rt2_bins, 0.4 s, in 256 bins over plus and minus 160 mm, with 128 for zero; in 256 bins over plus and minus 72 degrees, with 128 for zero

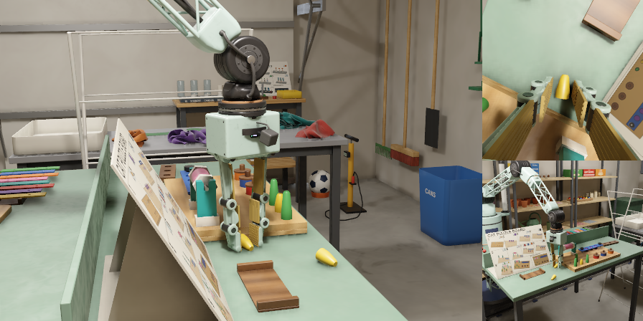R 989 144 27, 0 0 -100, -93 -36 0, 36. Base. Camera 793 -897 396, 18 96 -20, 98 -18 -2

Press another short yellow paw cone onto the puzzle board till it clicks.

0 128 127 130 135 131 128 202 128 128 128
